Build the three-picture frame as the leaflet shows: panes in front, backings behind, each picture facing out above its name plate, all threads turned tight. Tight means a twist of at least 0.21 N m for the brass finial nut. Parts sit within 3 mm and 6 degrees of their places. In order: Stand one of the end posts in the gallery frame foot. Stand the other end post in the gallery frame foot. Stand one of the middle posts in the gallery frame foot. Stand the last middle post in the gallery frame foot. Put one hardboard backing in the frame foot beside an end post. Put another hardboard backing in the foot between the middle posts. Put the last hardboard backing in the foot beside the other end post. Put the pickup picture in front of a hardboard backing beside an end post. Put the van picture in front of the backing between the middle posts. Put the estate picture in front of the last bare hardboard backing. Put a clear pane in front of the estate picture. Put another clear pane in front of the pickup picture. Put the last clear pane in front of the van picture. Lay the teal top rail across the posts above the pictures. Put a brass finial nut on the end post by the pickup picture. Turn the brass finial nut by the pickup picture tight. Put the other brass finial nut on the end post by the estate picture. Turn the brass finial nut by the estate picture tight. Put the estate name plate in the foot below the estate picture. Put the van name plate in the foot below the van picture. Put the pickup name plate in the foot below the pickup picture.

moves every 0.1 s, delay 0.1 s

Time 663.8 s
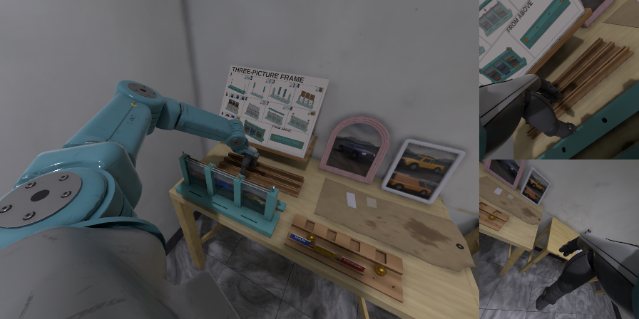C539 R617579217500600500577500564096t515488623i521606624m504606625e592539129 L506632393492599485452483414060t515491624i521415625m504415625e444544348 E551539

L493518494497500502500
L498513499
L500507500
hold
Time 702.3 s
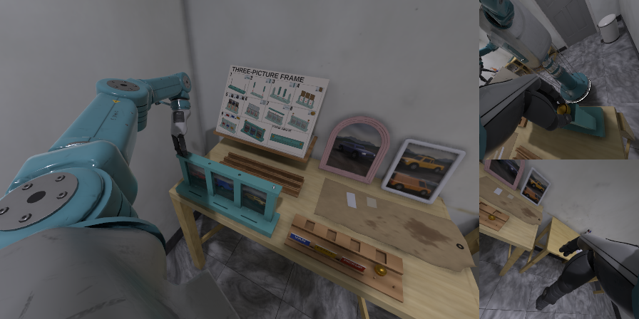C540 R617579217500600500577500564096t515488623i521606624m504606625e592539129 L449601389500600500483500599020t517472624i521436626m504437625e438541347 E551539

L500500500500498500500t501500500i500501500m500501500
L500500500500492500500t500501500i500499500m499500500
L500500499500482500500t500502500i500499500m499499500
L500501500500469501500t500502500i500498500m500497500
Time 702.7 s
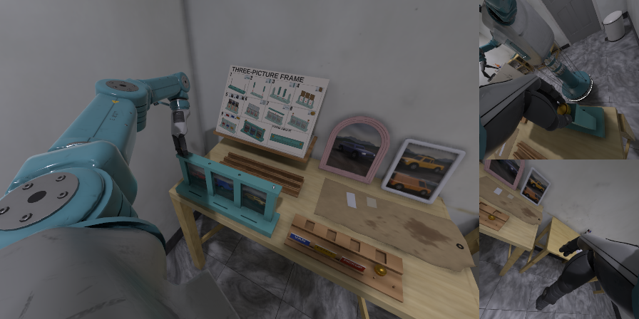C539 R617579217500600500577500564096t515488623i521606624m504606625e592539129 L449601389500600500475500597023t517474624i522434626m504437625e438542347 E551539

L499501500500455500500t500503500i500497500m500496501
L499500500500446500500t500503500i500496500m500496501
L499499499500443500500t500502500i500496500m500495500
L500499500500443499500t499500500i500498500
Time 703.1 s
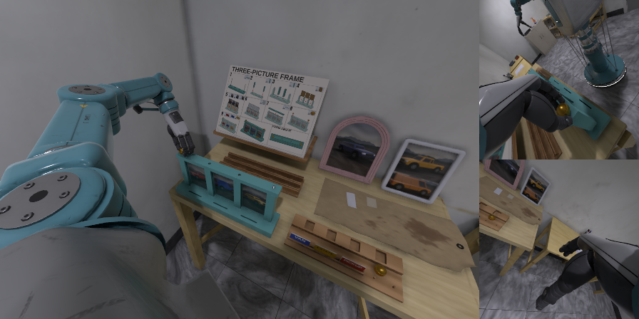C540 R617579217500600500577500564096t515488623i521606624m504606625e592539129 L449602389499600500421499561030t516477624i522431626m504433626e425542341 E551539

L500500500501443499500t499500500e448504458
L500500499501443499500
L500499499501443499500
L499499500501447499500e472496464
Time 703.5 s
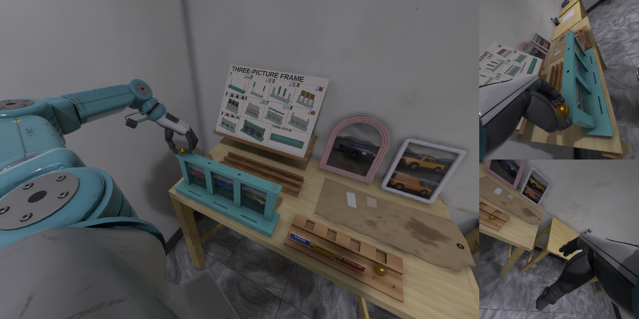C540 R617579217500600500577500564096t515488623i521606624m504606625e592539129 L448601389499600500401499484032t515477624i522429626m504430625e404542324 E551539

L500500500501454499500
L501500500501459499500
L500500499500462500500
L501499499500463500500e497485493
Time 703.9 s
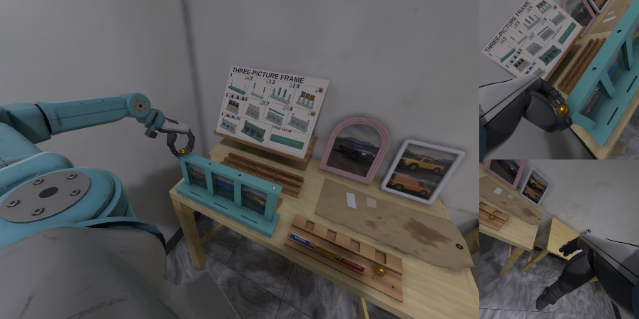C539 R617580217500600500577500564096t515488623i521606624m504606625e592540129 L448602389499600500432499427032t515477624i522429626m504430625e396539313 E551539

L501500500500464499500e498496496
L501500500500461499500
L500500501500457500500
L500500501501453500500e510506517
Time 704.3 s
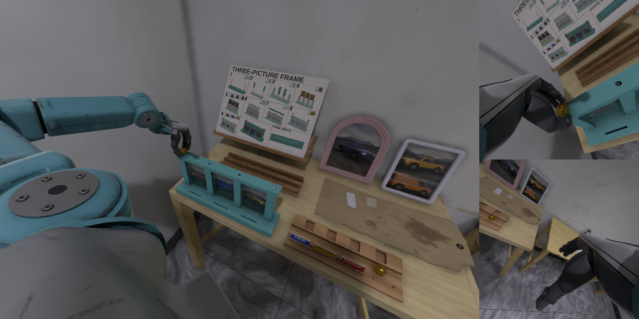C539 R617579217500600500577500564096t515488623i521606624m504606625e592539129 L449602388500600499479499402032t515477624i522429626m504430625e396536312 E551539

L500499502501448500500
L500499501501444501500
L500500500500443501500
L500501500500443501500
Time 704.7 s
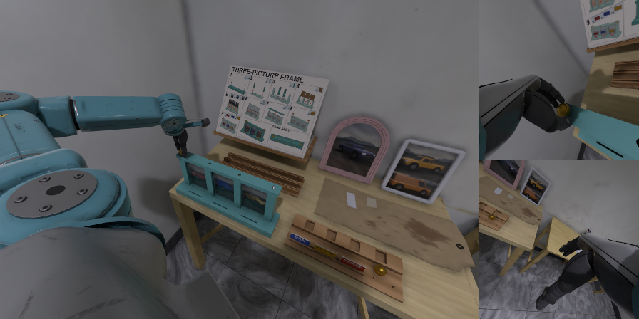C539 R617579217500600500577500564096t515488623i521606624m504606625e592539129 L449601389501600500552500414032t515477624i522429626m504430625e402538322 E551539

L500501500499443501500
L500500500499444501500
L501501499499450500500
L501501499499460500500
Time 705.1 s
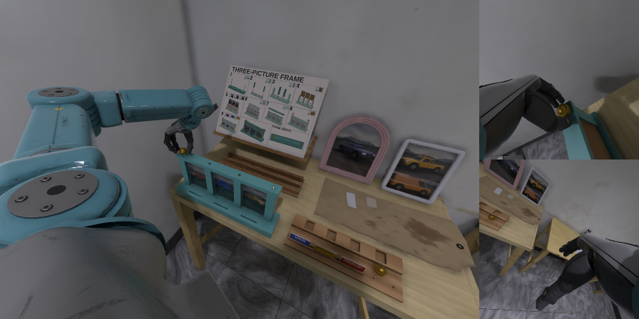C540 R617579217500600500577500564096t515488623i521606624m504606625e592539129 L448601389500600501597500478032t515477624i522429626m504430625e416541336 E551539

L500500499499477501500
hold
hold
hold
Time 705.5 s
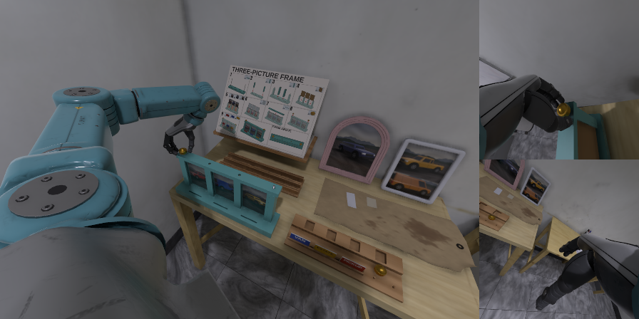C539 R617579217500600500577500564096t515488623i521606624m504606625e592539129 L448601389500600500600500506032t515477624i522429626m504430625e424543340 E551539

Lt500499500i500502499
Lt500495500i500507499m500505500
L501500500500501500500i500506500
L500500500500503500500t500495500
L500500500500506500500t500496500i500499500m500504500
L500500500500516500500t500498499i499503499m501500500
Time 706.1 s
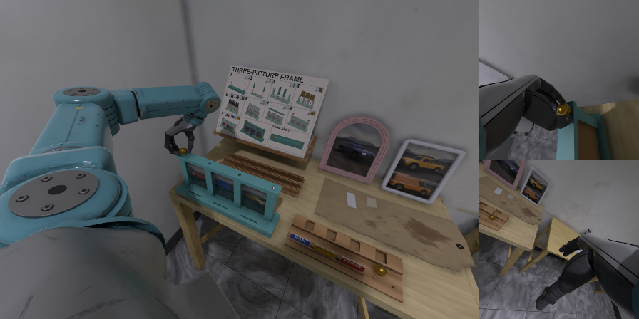C539 R617579217500600500577500564096t515488623i521606624m504606625e592539129 L449601389500600500600500504024t516473624i522434626m504434625e423543340 E551539

L500500500500528499500t500494498i499505498m500501499
L500500500500541499500t500491497i499509498m500501499
L500500500500550500500i500508498
L500500500500555500500
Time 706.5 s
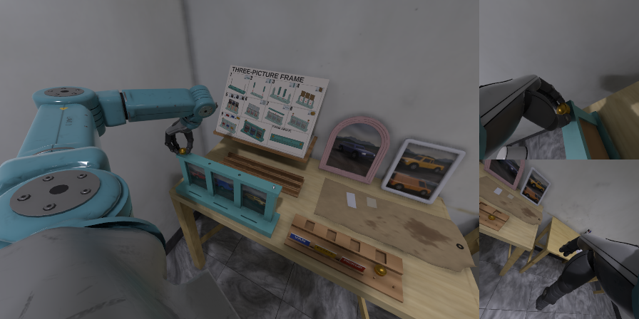C540 R617579217500600500577500564096t515488623i521606624m504606625e592539129 L449602389500600500594500467021t516471624i521434625m504435624e416541336 E551539

L500500500500556500500m500502499e465490466
L499500500500556499500
L499500500500556499500
L499500499500553499500
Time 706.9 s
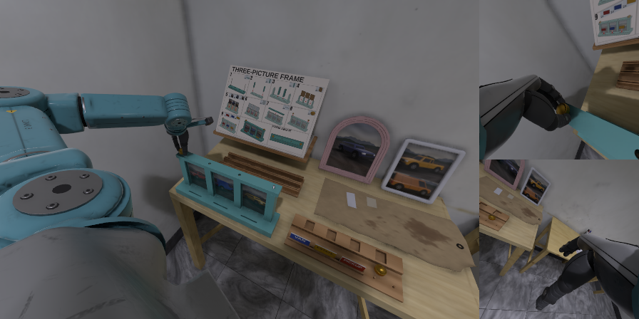C539 R617579217500600500577500564096t515488623i521606624m504606625e592539129 L449601389500600500542500409020t516471624i521435625m504436624e403537322 E551539

L500500499500549499500
L500500500500544499500
L499500500500538499500
L499500501500534499500e498500497
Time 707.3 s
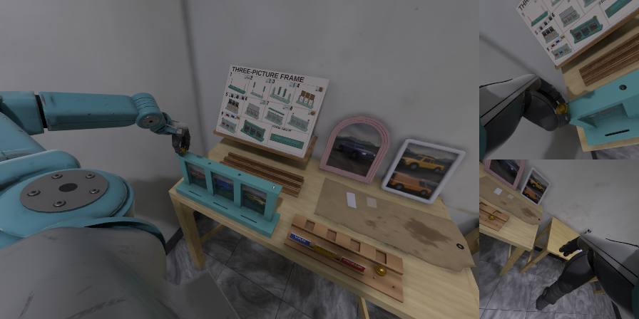C540 R617579217500600500577500564096t515488623i521606624m504606625e592539129 L449601388499600499473499404020t515471623i521435625m504435624e397531313 E551539

L499500501500534500500
L499500501500535500500e500522504
L500500501500536500500
L500500500500539500500
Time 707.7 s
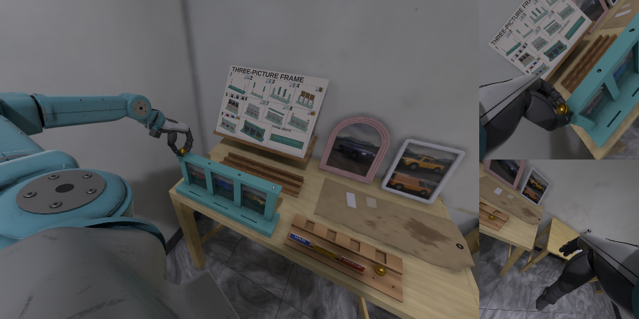C539 R617579217500600500577500564096t515488623i521606624m504606625e592539129 L448602389500600499430499428020t516471624i521435625m504436624e396535313 E551539

L500500500500546500500
L500500500500553500500
L501500501500556500500
L501500500500557500500t498492498
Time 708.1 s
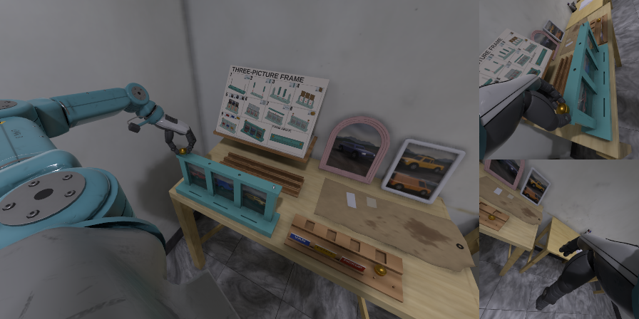C539 R617579217500600500577500564096t515488623i521606624m504606625e592539129 L448602389500600500401500484020t516471624i521435625m504436624e402541322 E551539

L501499500500557500500
L501500500500557501500
L501500500500556502500
L501499500499554502500e553499526
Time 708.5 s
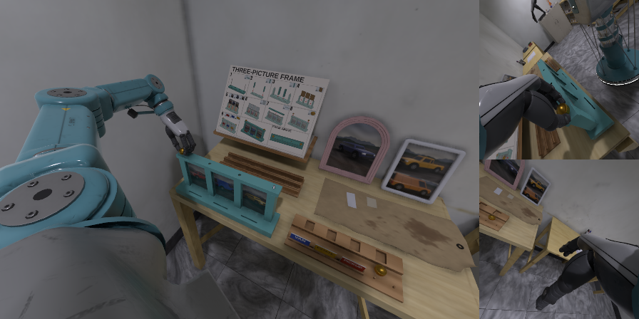C540 R617579217500600500577500564096t515488623i521606624m504606625e592539129 L448602389501600501421500561020t516471624i521435625m504436624e421542339 E551539

L501499500499549501500
L501499500500539501500
L501500499500521501500
L501499500500507502500
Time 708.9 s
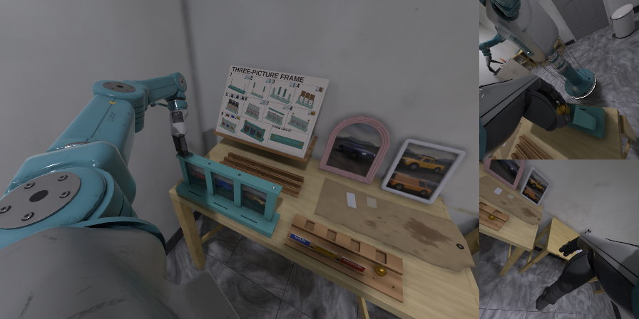C540 R617579217500600500577500564096t515488623i521606624m504606625e592539129 L448602389501600500477500597021t515472624i521435625m504436624e437542346 E551539

hold
hold
L501500499500499501500t499494499i500504499m500501500
L501500499500497501500t500499500i500501500m500501500
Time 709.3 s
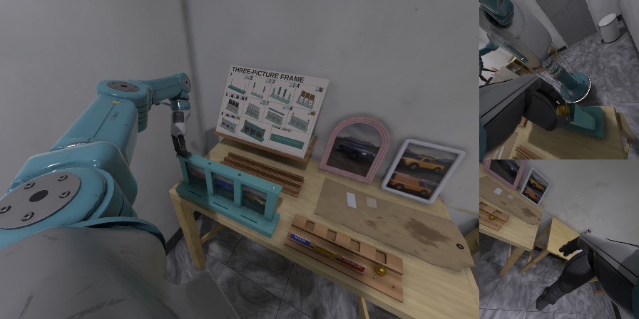C540 R617579217500600500577500564096t515488623i521606624m504606625e592539129 L448602389500600500483500598021t515472624i521435625m504436624e438542347 E551539

L501500500500487500500t500501500i500499500m500499500
L501500500500476500500t500501500i500498500m500498500
L500500500500461501500t500502500i500498500m500497500
L499501500500450501500t500502500i500498500m500497500
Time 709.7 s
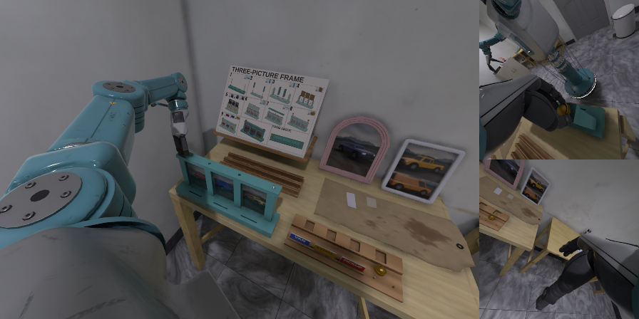C539 R617579217500600500577500564096t515488623i521606624m504606625e592539129 L449602389501600500465500594024t516474624i522434625m504436624e436542346 E551539

L498500499500444500500
L498499499500443499500i500498500m500498500
Re500500501 L499499499500443499500t500501500m500498501e448503460
L500500499500443499500i499498500m500498501
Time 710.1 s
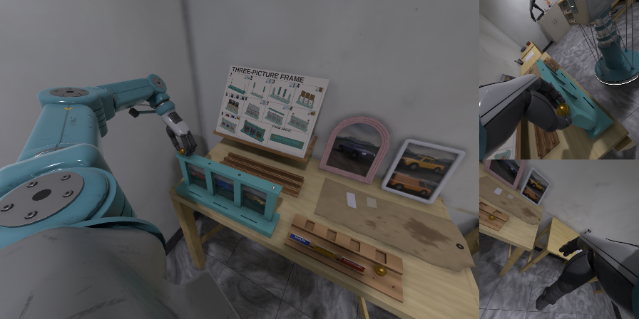C539 R617579217500600500577500564096t515488623i521606624m504606625e592539129 L448602389499600500410499544028t515475624i522432625m504433624e416542336 E551539

L501501499500443499500t500501500m500498501
L499500500500444500500
L500500500501450500500
L500500500501456500500e485486477
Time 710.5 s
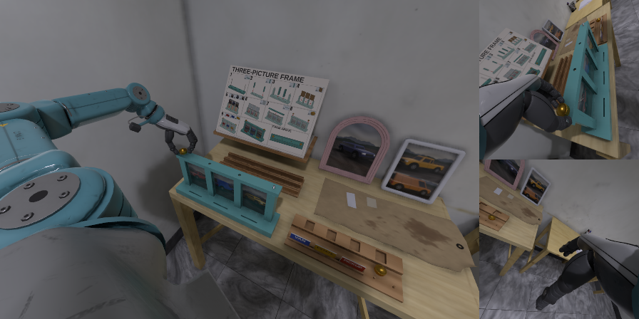C539 R617579217500600500577500564096t515488623i521606624m504606625e592539129 L448602389499600499406499465031t515476624i521430625m504430625e400542319 E551539

L500499500501461499500
L500499500501463499500
L501500499500464499500e497491494
L501500499500464500500
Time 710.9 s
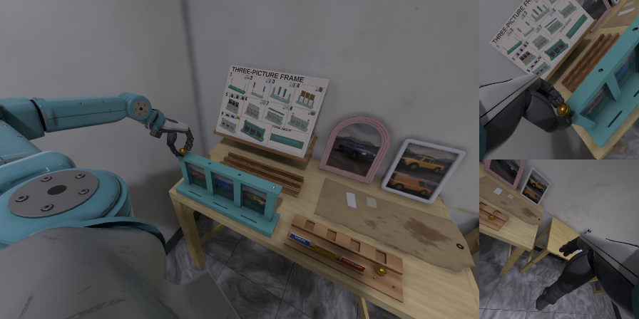C539 R617579217500600500577500564096t515488623i521606624m504606625e592539129 L448602389499600500442499419031t515476624i521430625m504430625e396535312 E551539

L501500500500460500500
L501500501501456500500e507507513
L500500501501451500500
L500499501501447500500
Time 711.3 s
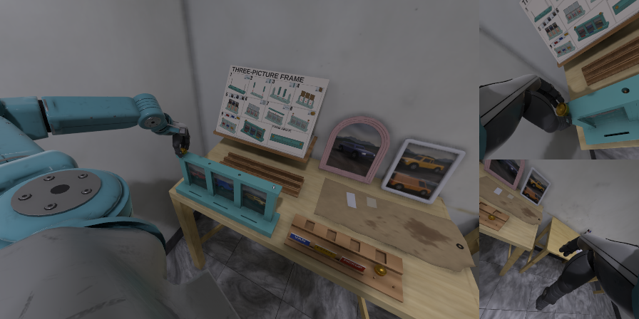C539 R617579217500600500577500564096t515488623i521606624m504606625e592539129 L449602389500600499494499400031t515476624i521430625m504430625e397536314 E551539

L500500501500444500500
L500500501500443501500
L500501500499442501500
L500501499499442501500
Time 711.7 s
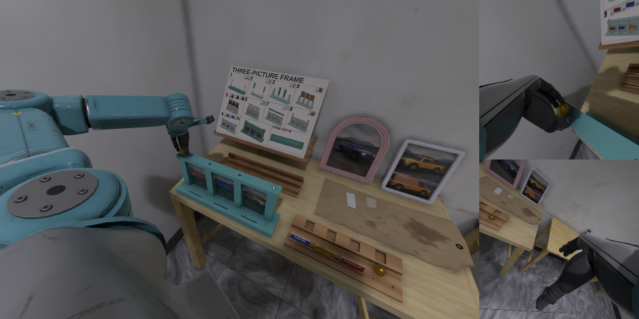C539 R617580217500600500577500564096t515488623i521606624m504606625e592540129 L449602389501600500566500425031t515476624i521430625m504430625e407539327 E551539

L501500499499447501500
L501500499499454501500
L500500499499467500500
L500500500500483500500
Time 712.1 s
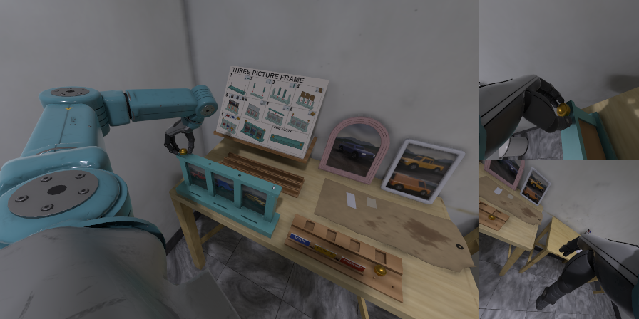C540 R617580217500600500577500564096t515488623i521606624m504606625e592540129 L449602389500600500600500491031t515476624i521430625m504430625e421542339 E551539

hold
hold
hold
L500501499499501500500t500495500i500505500m501505500
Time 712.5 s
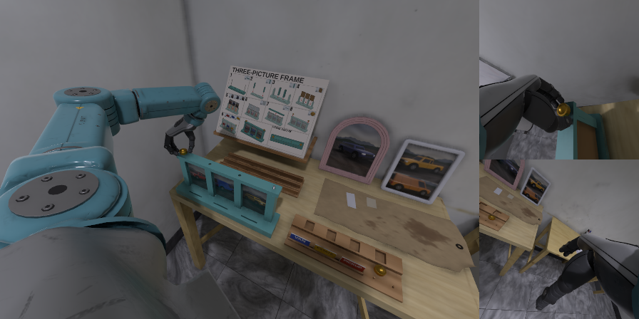C539 R617580217500600500577500564096t515488623i521606624m504606625e592540129 L449602389500600501600500506031t515476624i521430625m504430625e424543340 E551539

L500501499499502500500
L500500500500503500500i500505500m500505500
L500500500500506500500t500499500i501500500m500504500
L500500500500516500500t500498499i500503499m500500499
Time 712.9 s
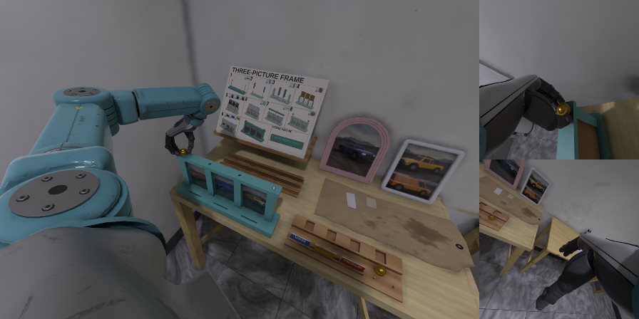C539 R617580217500600500577500564096t515488623i521606624m504606625e592540129 L449602389500600500600500503023t515473624i521433626m504435625e423543340 E551539

L500500500500528500500t500493498i500505498m500500499
L500500500500541500500
Re500501500 L500500500500550500500t500496499i500504499e466497474
L500499500500555499500t500497500
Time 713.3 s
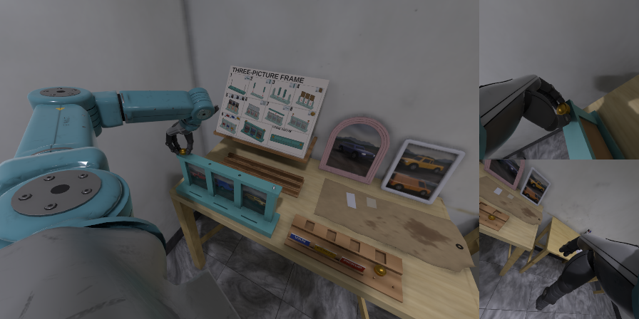C539 R617580217500600500577500564096t515488623i521606624m504606625e592539129 L449602389499600500591500458022t515472624i521434625m504435624e417541336 E551539

L500500500500555499500t500496499
L500500500500556500500t500495499i500505499m500501500
L500500499500555500500t500494499m500502500
L499500499500553499500t500493499i499506499e477494467
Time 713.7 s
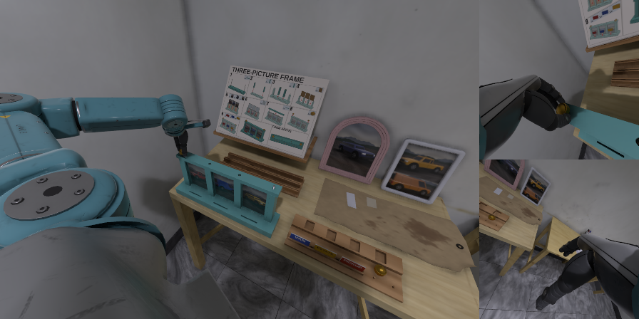C539 R617579217500600500577500564096t515488623i521606624m504606625e592539129 L449602389499600500533500405021t516471624i521434625m504435625e402539322 E551539

L499500499499550499500t500492498m500503499
L499500500500545499500i499507498
L499500500500540499500
L499500500500537499500
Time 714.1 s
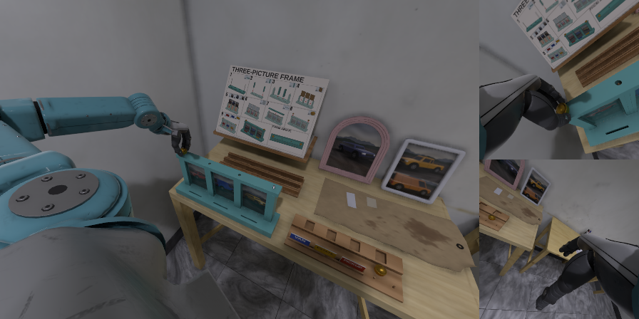C540 R617579217500600500577500564096t515488623i521606624m504606625e592539129 L449602388499600500465500406020t516470624i521434625m504435625e395536312 E551539

L499500501500536499500
L500500501500536500500
L500500501500537500500
L500500501500542500500
